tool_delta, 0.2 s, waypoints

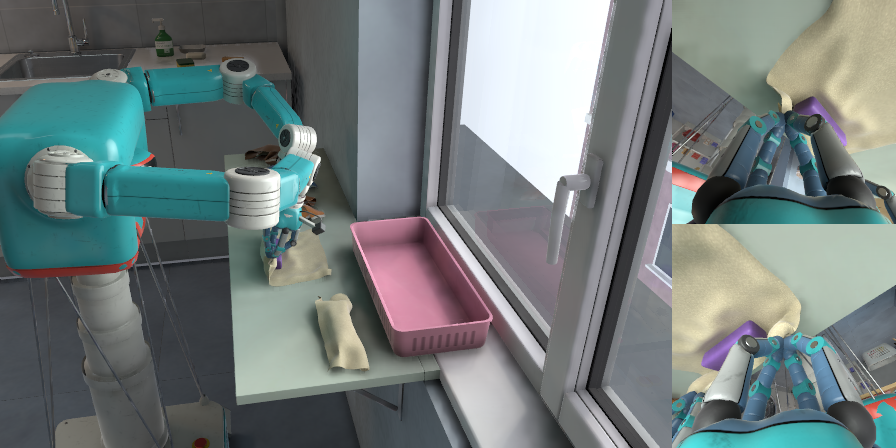R -148 700 1190, -33 94 -6, -90 -33 -27, 0, tips 0 -8 122, 7 0 122, 0 4 126, -6 0 125. L -165 696 1347, -33 94 -5, 93 34 16, 1, tips 0 8 125, 5 0 124, 0 -6 125, -8 0 124. Base. Camera 768, 0 47 88, 100 1 0

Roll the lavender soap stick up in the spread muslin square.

R501488505493499500500t500520487i473500479m500463469r534500471 L499513506508500500499t500473481i468500473m500534470r533500473 B500500500
